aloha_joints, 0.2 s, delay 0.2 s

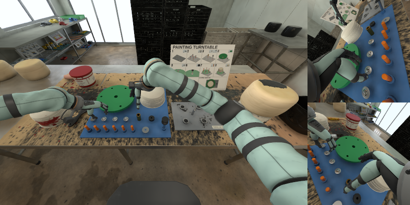R joints 75 23 -46 97 88 -98 90, 478 90 1011, -27 27 -92, 90 41 -14, 81, tips 13 -10 103, 20 89 104, 5 90 105. L joints 73 92 -81 118 106 -37 0, 456 275 928, 0 0 -100, -67 74 0, 37, tips 12 -15 104, 20 -65 105, 5 -64 105. Torso joints 240. Base. Head 0 40. Camera 146 2 1364, 67 0 -74, 0 -100 0
[1.279, 1.597, -1.409, 2.053, 1.853, -0.652, 0.005, 0.46, 0.012, -0.015, 0.104, 0.020, -0.065, 0.105, 0.005, -0.064, 0.105, 1.310, 0.404, -0.805, 1.688, 1.544, -1.716, 1.574, 1.00, 0.013, -0.010, 0.103, 0.020, 0.089, 0.104, 0.005, 0.090, 0.105, 0.240, 0.000, 0.000, 0.000, 0.000, 0.700]

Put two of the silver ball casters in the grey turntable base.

[1.282, 1.598, -1.408, 2.055, 1.853, -0.654, 0.008, 0.46, 0.012, -0.014, 0.104, 0.020, -0.065, 0.105, 0.005, -0.065, 0.105, 1.570, 0.300, -1.074, 1.632, 1.459, -1.720, 1.673, 1.00, 0.013, -0.010, 0.103, 0.020, 0.089, 0.104, 0.005, 0.090, 0.105, 0.239, 0.000, 0.000, 0.000, -0.002, 0.700]
